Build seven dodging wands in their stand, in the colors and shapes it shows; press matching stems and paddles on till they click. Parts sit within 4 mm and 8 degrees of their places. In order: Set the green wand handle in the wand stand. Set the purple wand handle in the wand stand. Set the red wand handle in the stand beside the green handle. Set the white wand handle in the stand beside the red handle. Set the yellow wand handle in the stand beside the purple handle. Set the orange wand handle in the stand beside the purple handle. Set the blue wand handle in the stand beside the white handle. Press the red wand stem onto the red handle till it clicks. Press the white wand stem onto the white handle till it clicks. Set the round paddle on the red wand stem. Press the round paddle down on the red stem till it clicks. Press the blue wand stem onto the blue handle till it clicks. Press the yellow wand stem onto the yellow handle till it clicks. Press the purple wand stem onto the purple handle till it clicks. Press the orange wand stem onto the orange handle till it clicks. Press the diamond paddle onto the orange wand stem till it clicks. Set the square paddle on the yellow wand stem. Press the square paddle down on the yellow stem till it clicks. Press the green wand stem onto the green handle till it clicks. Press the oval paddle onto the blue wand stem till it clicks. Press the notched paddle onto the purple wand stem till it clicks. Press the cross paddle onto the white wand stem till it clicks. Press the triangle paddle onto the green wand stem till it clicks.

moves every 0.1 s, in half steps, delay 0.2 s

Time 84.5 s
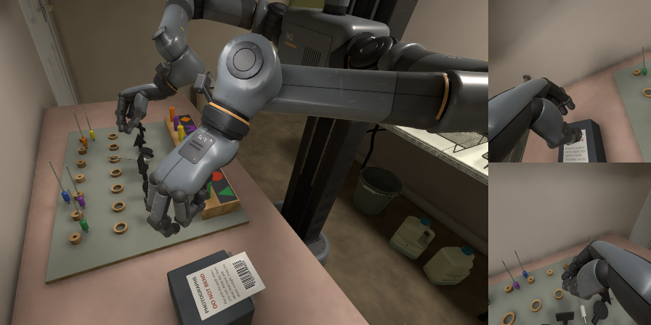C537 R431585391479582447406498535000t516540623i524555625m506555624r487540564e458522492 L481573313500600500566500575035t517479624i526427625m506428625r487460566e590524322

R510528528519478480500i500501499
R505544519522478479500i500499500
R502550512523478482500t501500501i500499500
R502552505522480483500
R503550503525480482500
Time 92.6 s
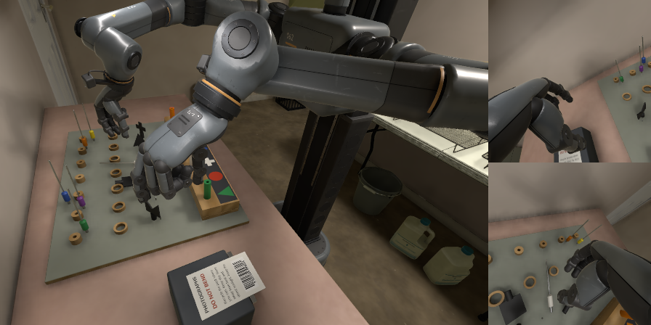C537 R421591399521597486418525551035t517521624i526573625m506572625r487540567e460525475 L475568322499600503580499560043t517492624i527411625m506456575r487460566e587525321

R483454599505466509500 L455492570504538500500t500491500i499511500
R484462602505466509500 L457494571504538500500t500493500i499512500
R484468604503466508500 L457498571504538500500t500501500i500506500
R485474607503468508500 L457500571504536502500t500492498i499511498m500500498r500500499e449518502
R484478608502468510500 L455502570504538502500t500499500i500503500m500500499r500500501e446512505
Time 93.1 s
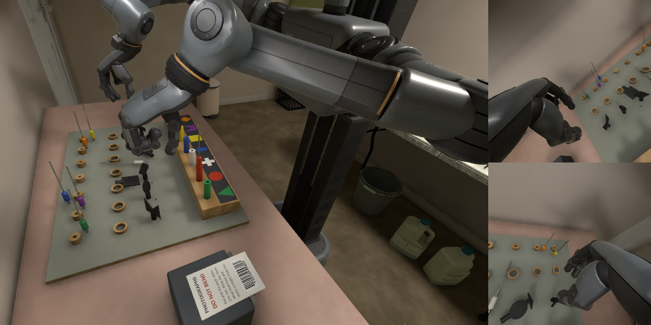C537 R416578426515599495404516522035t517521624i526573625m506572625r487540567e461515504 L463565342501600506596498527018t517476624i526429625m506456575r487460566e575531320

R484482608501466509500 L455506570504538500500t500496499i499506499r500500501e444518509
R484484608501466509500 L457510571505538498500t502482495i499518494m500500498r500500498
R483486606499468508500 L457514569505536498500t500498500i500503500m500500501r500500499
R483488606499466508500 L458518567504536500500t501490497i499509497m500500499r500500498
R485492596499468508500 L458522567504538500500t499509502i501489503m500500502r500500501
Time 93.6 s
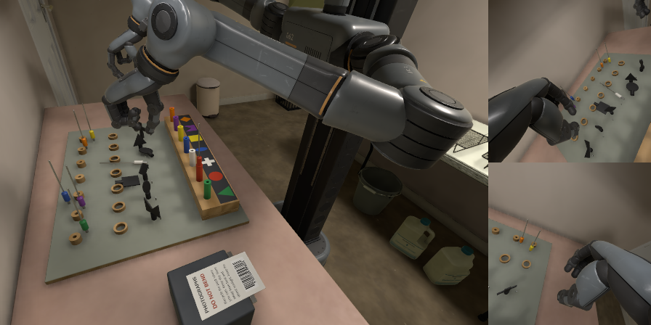C537 R411573456506600500401506491035t517521624i526573625m506572625r487540567e474512533 L451567361504599509600497492000t518464621i524445622m506456573r487460565e559536322

R487494581499474508500 L458526567503538499500t499508502m500500501
R491496555500482504500 L457530564503536499500
R496500524499492502500 L459538561503536497500i500497501r500500501
R498500504500498500500 L462544558503538497500
L465550555503538499500
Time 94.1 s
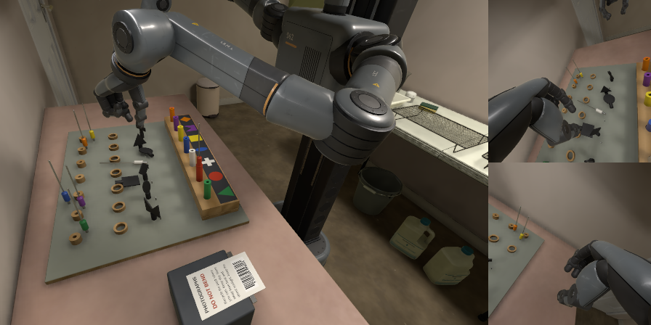C537 R408571477500600500405500468035t517521624i526573625m506572625r487540567e490512549 L440574379509599510591496458011t517472623i525434625m506456575r487460566e541542330

L470556550503536499500
L472560545503536497500
L475566537502538496500
L480574531501538498500
L486572522501538498500
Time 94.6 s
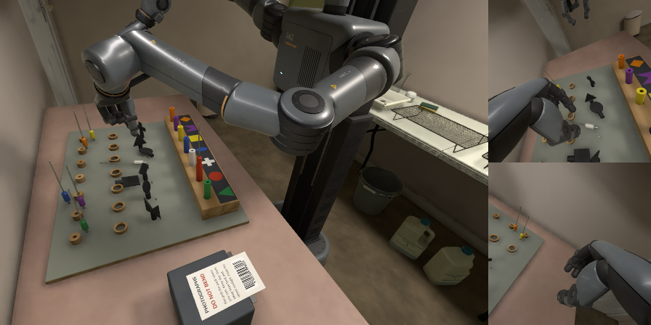C537 R408571477500600500405500468035t517521624i526573625m506572625r487540567e491512549 L432588393516598508570495429012t517473624i525434625m506456575r487460567e526548343

L490566513501536498500
L495556507501530498500
L498546504501520498500
L500530500500512500500
L501514498
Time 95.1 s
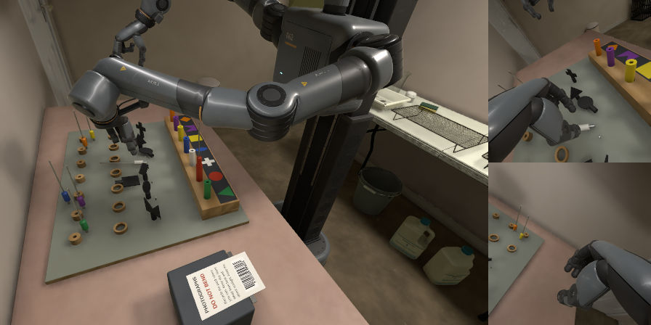C537 R408571477500600500405500468035t517521624i526573625m506572625r487540567e491512549 L429606397520598504544494410012t517473624i525434625m506456575r487460567e515552359

L501502498
hold
hold
L501514498
L501526498
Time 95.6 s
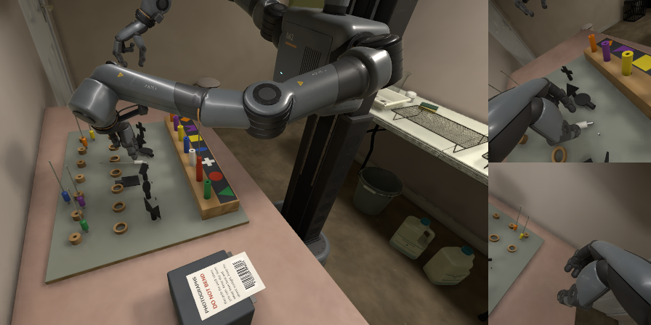C537 R408571476500600500405500468035t517521624i526573625m506572625r487540567e491512549 L429609397520598503541494409012t517473624i525434625m506456575r487460567e513553362

L501526498
R500500500 L501520498498498499500
hold
L500502500500500500500
hold
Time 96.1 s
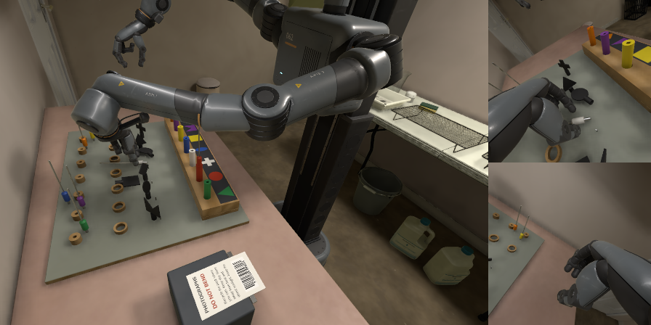C537 R408571477500600500405500468035t517521624i526573625m506572625r487540567e491512549 L429615397521598502542493409012t517473624i525434625m506456575r487460567e513555363

hold
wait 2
L500502500
L500504500
L502508501
L502508501
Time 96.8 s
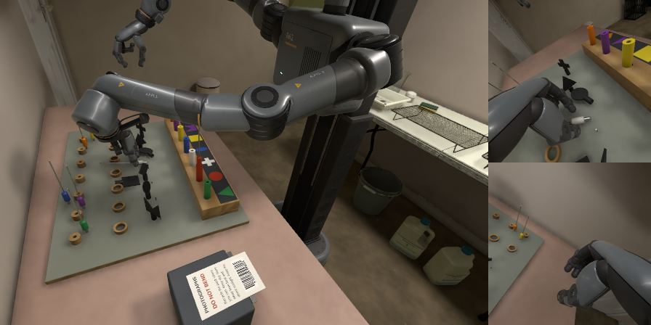C537 R408571477500600500405500468035t517521624i526573625m506572625r487540567e491512549 L429615397521598502541493409012t517473624i525434625m506456575r487460567e513555364

L500508500
L500508500
L500508500e500496500
L500500500
hold
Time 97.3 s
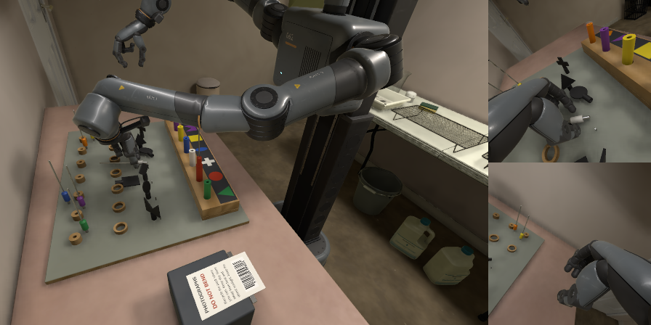C537 R408571477500600500405500468035t517521624i526573625m506572625r487540567e491512549 L429617397521598503541494409011t517473624i525435625m506456575r487460567e513556365

L501500498
hold
hold
hold
L500500500t500496500i499504500
Lt500494500i499506500
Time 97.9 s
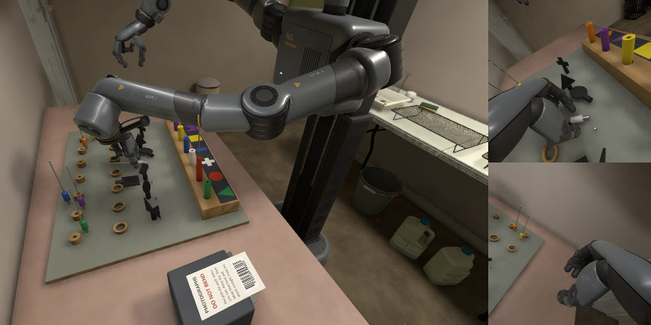C537 R408571477500600500405500468035t517521624i526573625m506572625r487540567e491512549 L429617397521598503541494409012t517473624i525434625m506456575r487460567e513555364

Li499506500
Lt500495500i499507500
Lt500496500i499507499
Lt500496500i499508499
Lt501499499i500503499
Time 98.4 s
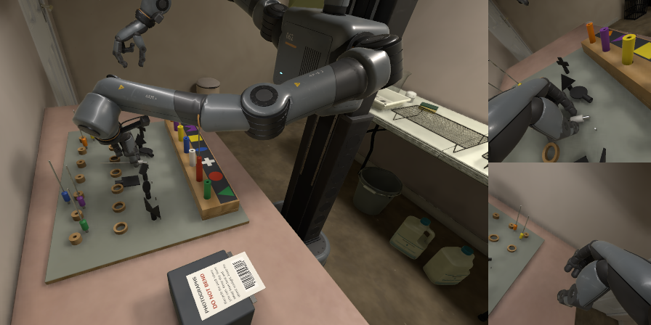C537 R408571477500600500405500468035t517521624i526573625m506572625r487540567e491512549 L429617397521598503541494409002t517467624i525441626m506456575r487460567e513555364

Lt501495498i500506498m500500499r500500499
Lt501491497i499508496m500500497r500500497
Li499507497
Lm500500497r500500497
Lt502492498m500500497r500500497
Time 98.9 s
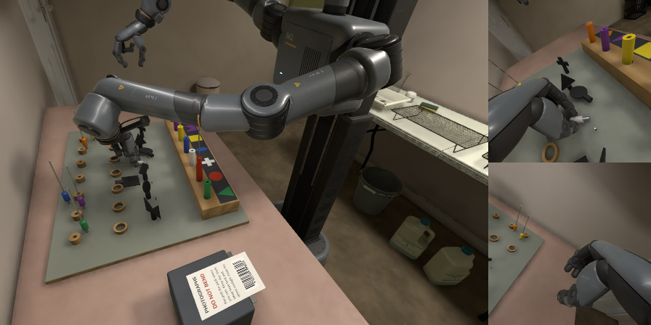C537 R408571477500600500405500468035t517521624i526573625m506572625r487540567e491512549 L429617397521598502541493409000t516466623i524445625m506456573r487460565e513555364

Lm500500497r500500497
Lm500500497r500500497
hold
Lm500500497r500499497
hold
